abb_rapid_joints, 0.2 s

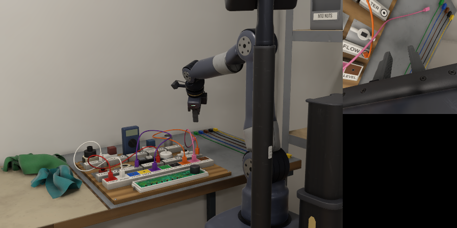R joints 3 12 91 -23 54 -37, 511 -98 181, 38 -34 -86, 58 -63 51, 34. Torso joints 424. Base. Camera -724 911 547, 79 -57 -22, -59 -81 -3
MoveAbsJ [3.5,11.9,91.2,-23.2,54.1,-36.7], vmax, fine, tool0;
g_MoveTo 33.8;
Set_torso [424.2];
Set_base [0.0,0.0,0.0];

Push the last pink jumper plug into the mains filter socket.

MoveAbsJ [4.8,16.9,85.9,-26.8,54.4,-48.0], vmax, fine, tool0;
